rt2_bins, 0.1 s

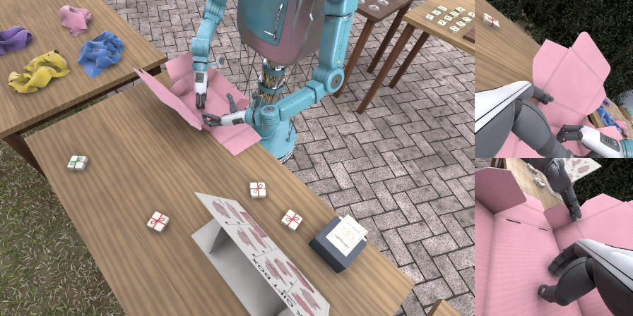R 437 -11 797, 0 1 -100, 73 68 1, 30, tips 19 26 124, 21 72 125, 4 72 125. L 462 116 891, -7 -99 -13, -95 3 32, 96, tips 15 16 121, 21 -106 124, 5 -111 123. Base. Camera 920 717 1669, -39 -39 -83, -75 65 4

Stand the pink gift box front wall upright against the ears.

0 128 128 128 128 128 128 165 128 127 128 128 129 128 128 128 128 122 129 127 129 126 125 0 128 128 128 128 128 128 128 128 128 128 128 128
